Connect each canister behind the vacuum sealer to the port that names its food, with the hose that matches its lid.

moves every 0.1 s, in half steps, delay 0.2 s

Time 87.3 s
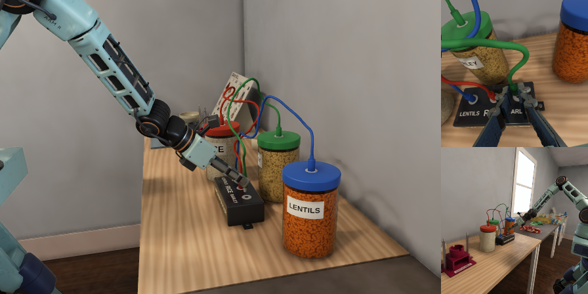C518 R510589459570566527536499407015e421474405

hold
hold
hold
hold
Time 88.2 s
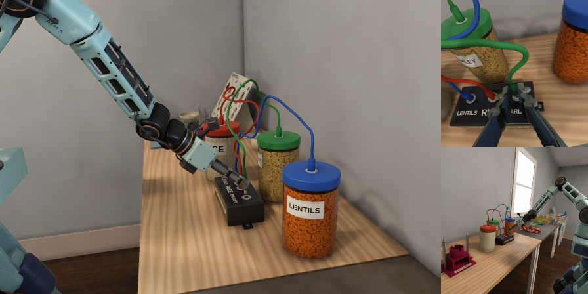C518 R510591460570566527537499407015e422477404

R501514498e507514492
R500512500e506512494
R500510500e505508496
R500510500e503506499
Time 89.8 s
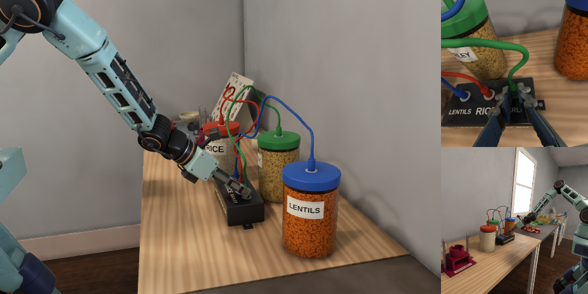C518 R511596460571565527537499407015e425482403

R496516500499500506500
R498506499499500502500
R498496499500500500500
R498492499
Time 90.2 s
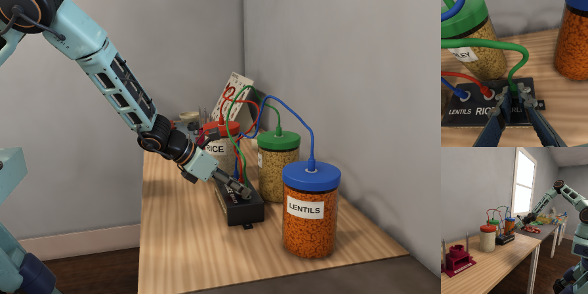C518 R511597460571565527537499407015e425481403

hold
hold
R498496499501500498517
R498500499
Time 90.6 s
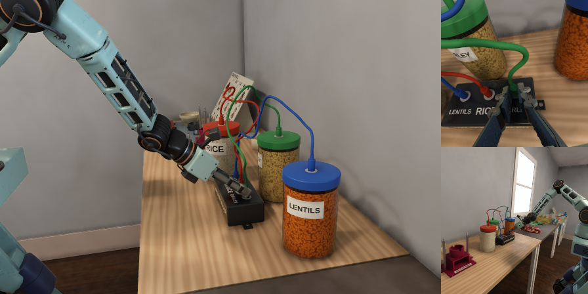C518 R511596460570566527537499407015e425481403

hold
hold
hold
hold
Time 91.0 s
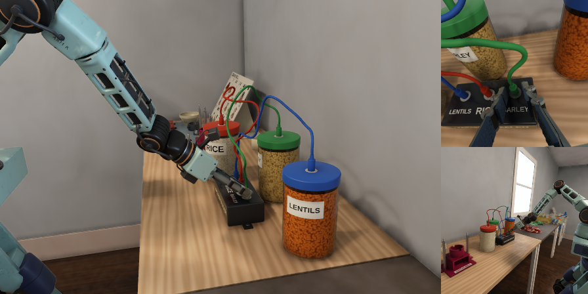C518 R510596459571565527537499407032e425481402

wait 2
R494494499499500502513
R485488493
R469476489e475476483
R455466482e462466477
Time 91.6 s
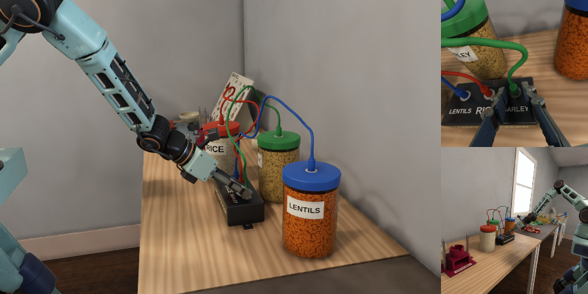C518 R509596459570566527537499407035e423480402

R443456475
R436450475
R434448474
R437452476501500498500
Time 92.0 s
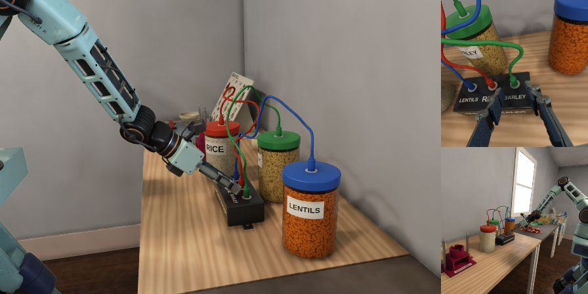C518 R499588455571566527537499407045e413470398

R453466481
R470478487
R487490495
hold
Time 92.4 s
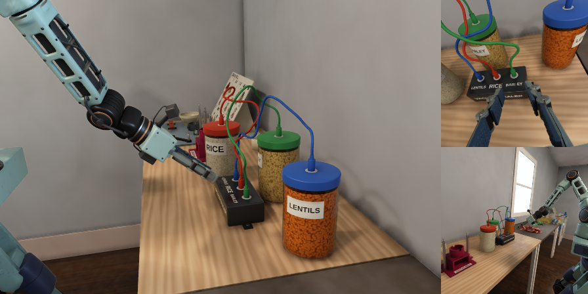C518 R487579450571565527536499407045e401461396

hold
hold
hold
hold
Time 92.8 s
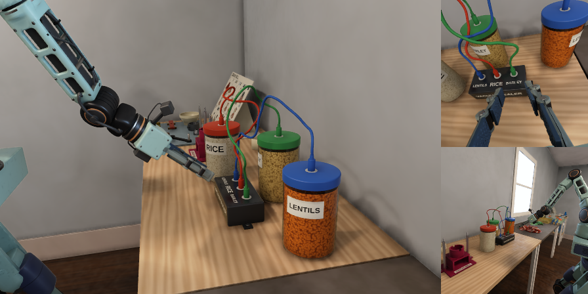C518 R486578450571565527537499407045e400461396

hold
hold
hold
hold
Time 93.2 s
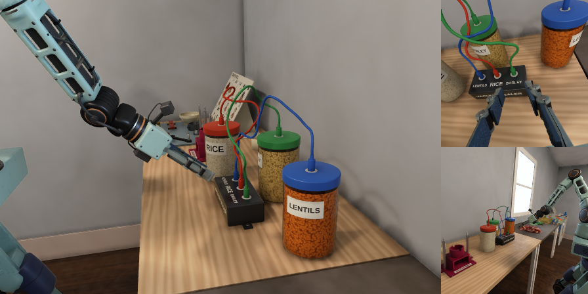C518 R486578450571565527537499407045e400461396

hold
hold
hold
hold
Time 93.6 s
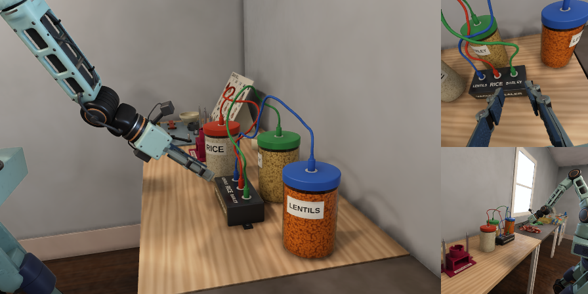C518 R486578450571565527537499407045e400461396

done
